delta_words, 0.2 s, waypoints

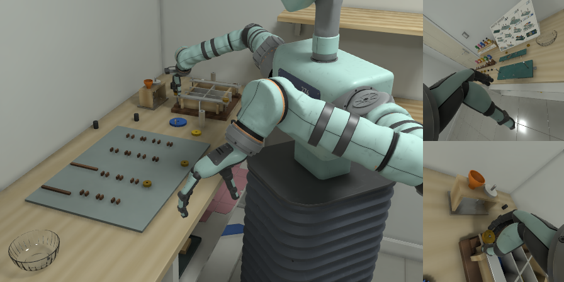R -133 740 1800, -2 100 -4, -28 4 96, 31, tips 11 17 105, 21 61 106, 6 61 105. L 5 466 638, 0 100 0, 91 0 42, 81, tips 13 10 103, 18 -89 104, 3 -90 105. Base. Camera 828, 1 48 88, 100 -2 0

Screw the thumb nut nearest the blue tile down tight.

R away 1 tipaway 0 close 1t500500500i500499499m500500500 L left 1 B500500500
